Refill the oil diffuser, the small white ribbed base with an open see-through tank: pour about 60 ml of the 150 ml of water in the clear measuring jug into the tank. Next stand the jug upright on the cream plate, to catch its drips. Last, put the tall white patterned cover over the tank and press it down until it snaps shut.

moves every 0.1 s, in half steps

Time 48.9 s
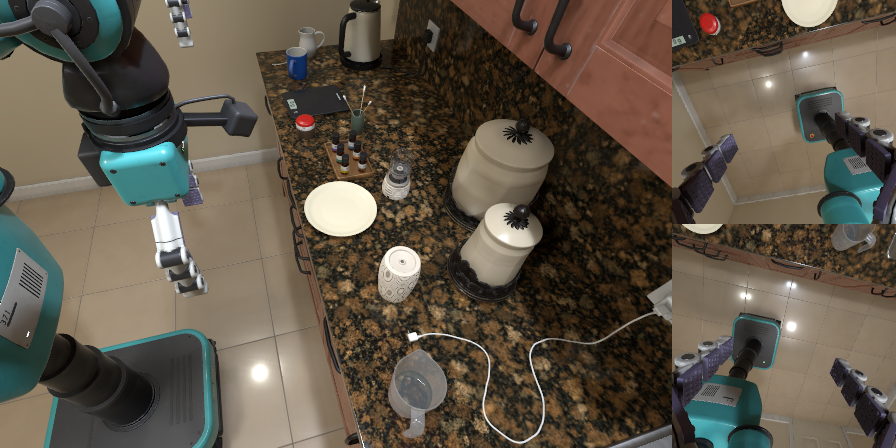C552 R461584310500600500526500403116e358504287 L430578429500600500526500403116e336505378

R498498499 L498496499
R498500499 L498500499
R498510499e504514500 L498512499e503514502
R497526498e504530500 L497526498e503530502
R497542498e504546500 L497542498e503546502
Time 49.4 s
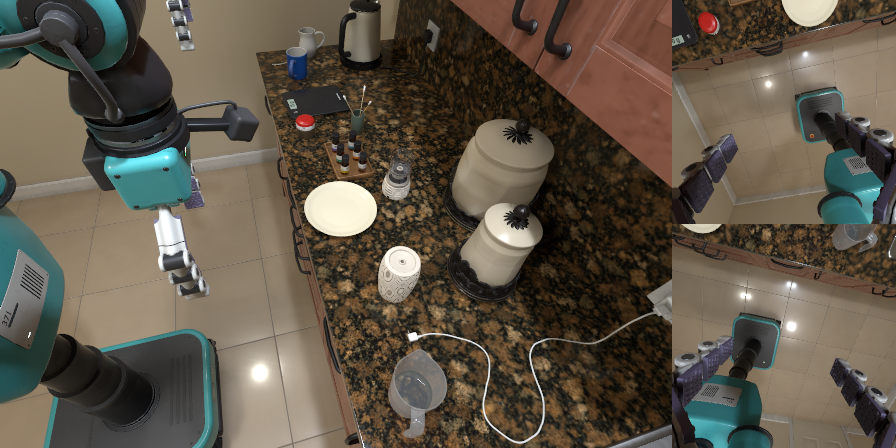C552 R461587310500600500526500403116e358506287 L430581429500600500526500403116e336507378

R497554498e504552500 L497552498e503552502
R498558499e506552501 L498558499e505552503
R498554499e506550501 L498554499e505550503
R498548499e506550501 L498548499e505550503
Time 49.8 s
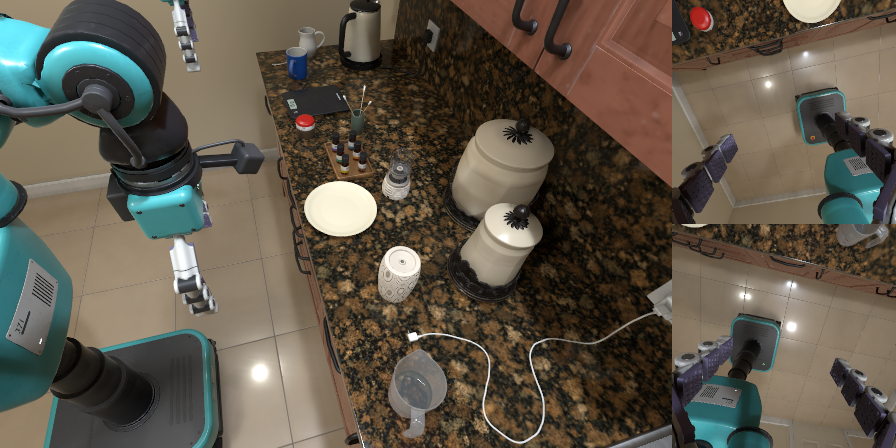C552 R461598309500600500526500403116e358518287 L430592429500600500526500403116e336518378

R498546499e504550500 L497546498e503550502
R497546498e504550500 L497544498e503550502
R497544498e504550500 L497544498e503550502
R498544499e504550500 L498544499e503550502
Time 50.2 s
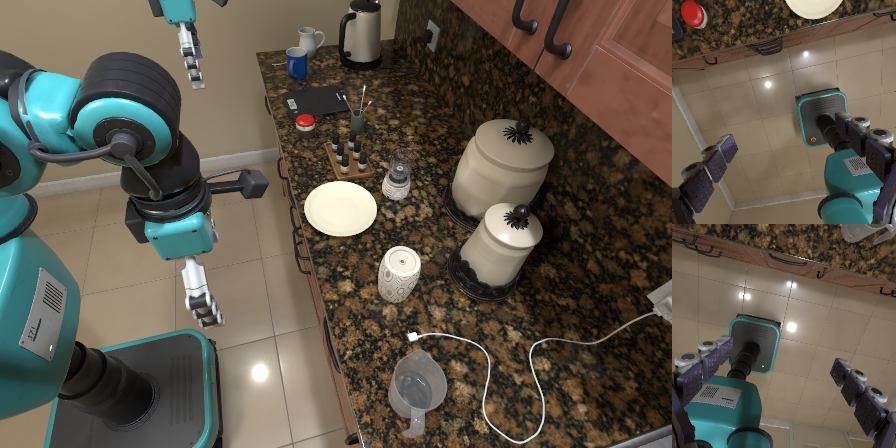C552 R461606309500600500526500403116e358524287 L430600429500600500526500403116e336525378

R498544499e504550500 L498544499e503550502
R497546501e504550500 L498546499e505550503
R497546501e504550500 L498546499e503550502
R498542499e503550502 L498542499e503550502
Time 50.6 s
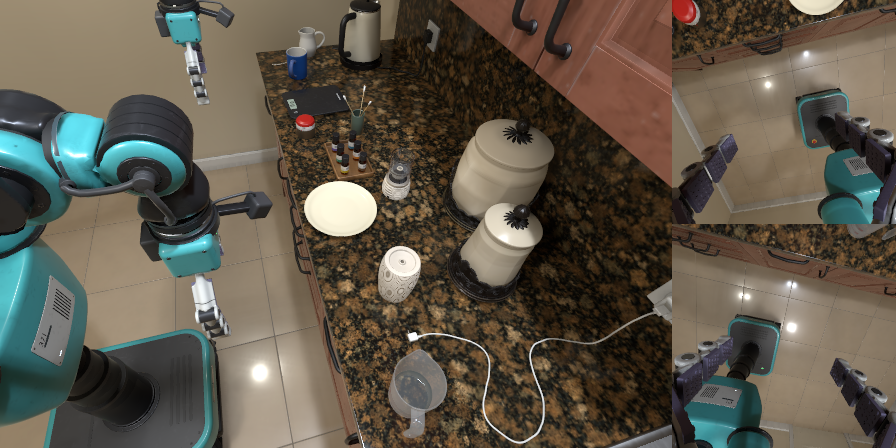C552 R461615310500600500526500403116e358533287 L430608429500600500526500403116e336534378

R498532499e502550501 L498532499e502550501
R497518498e502534501 L498518499e502534501
hold
R497498498
